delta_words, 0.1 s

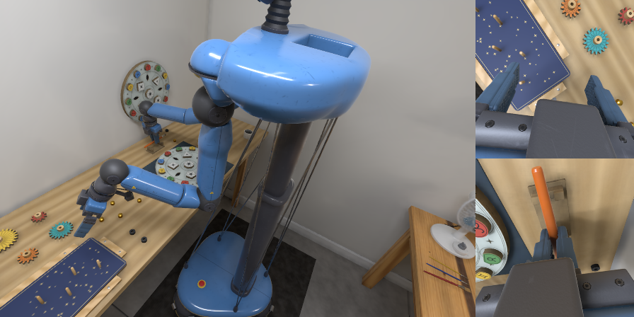R -349 825 1151, 10 98 17, -88 0 48, 11. L -392 693 487, -50 85 -16, -31 0 95, 94. Base. Camera 880, 9 61 79, 99 -15 0

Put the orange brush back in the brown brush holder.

R down 5 tipaway 0 close 10 L right 0 B500500500
